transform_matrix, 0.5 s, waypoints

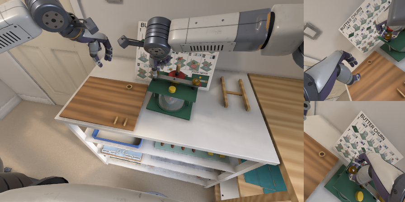R 564 93 177, 0 0 -100, 100 9 0, 23, tips 15 29 124, 24 67 125, 6 66 125, -10 40 65, -22 39 59. L 527 291 231, 0 0 -100, -98 21 0, 30, tips 15 -24 124, 24 -69 125, 6 -70 126, -10 -40 66, -21 -39 59. Base. Head 12 51. Camera 125 16 531, 62 13 -77, 21 -98 0
right matrix: -0.089 0.996 0.004 0.564 0.996 0.089 -0.003 0.093 -0.003 0.004 -1.000 0.177; gripper: 0.023; thumb: 0.015 0.029 0.124; index: 0.024 0.067 0.125; middle: 0.006 0.066 0.125; ring: -0.010 0.040 0.065; little: -0.022 0.039 0.059
left matrix: -0.209 -0.978 -0.002 0.527 -0.978 0.209 -0.003 0.291 0.003 0.001 -1.000 0.231; gripper: 0.030; thumb: 0.015 -0.024 0.124; index: 0.024 -0.069 0.125; middle: 0.006 -0.070 0.126; ring: -0.010 -0.040 0.066; little: -0.021 -0.039 0.059
base: 0.000 0.000 0.000
head: 0.208 0.882

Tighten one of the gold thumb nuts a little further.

right matrix: 0.361 0.933 0.002 0.565 0.933 -0.361 0.005 0.094 0.006 0.000 -1.000 0.177; gripper: 0.004; thumb: 0.018 0.055 0.115; index: 0.022 0.052 0.121; middle: 0.005 0.052 0.120; ring: -0.010 0.040 0.060; little: -0.020 0.040 0.055
left matrix: -0.209 -0.978 -0.002 0.526 -0.978 0.209 -0.003 0.291 0.003 0.001 -1.000 0.231; gripper: 0.031; thumb: 0.015 -0.025 0.124; index: 0.024 -0.070 0.125; middle: 0.006 -0.070 0.125; ring: -0.009 -0.040 0.065
